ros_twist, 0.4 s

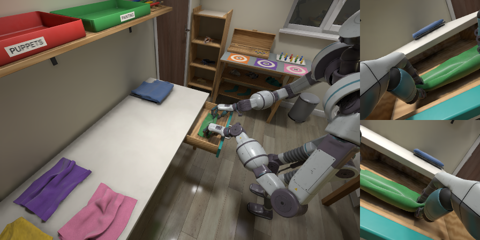R 620 -158 717, 37 12 -92, 93 -2 37, 7, tips 20 44 155, 30 66 156, 6 76 151. L 621 57 719, 36 -12 -92, -93 0 -36, 1, tips 22 -41 154, 30 -63 155, 6 -62 154. Base. Camera 508 931 1649, 27 -68 -68, -92 -40 4

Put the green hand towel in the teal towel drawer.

right_twist: {linear: {x: -0.013, y: 0.000, z: 0.008}, angular: {x: 0.00, y: 0.09, z: -0.01}}
right_gripper: {position: 0.000}
right_thumb: {thumb_x: -0.006, thumb_y: -0.044, thumb_z: 0.024}
right_index: {index_x: 0.001, index_y: 0.039, index_z: 0.019}
right_middle: {middle_x: -0.001, middle_y: -0.006, middle_z: 0.004}
left_twist: {linear: {x: -0.013, y: 0.000, z: 0.006}, angular: {x: -0.01, y: 0.10, z: 0.00}}
left_gripper: {position: 0.000}
left_thumb: {thumb_x: -0.006, thumb_y: 0.037, thumb_z: 0.023}
left_index: {index_x: 0.002, index_y: -0.034, index_z: 0.017}
left_middle: {middle_x: -0.001, middle_y: -0.019, middle_z: 0.009}
cmd_vel: {linear: {x: 0.000, y: 0.000}, angular: {z: 0.000}}
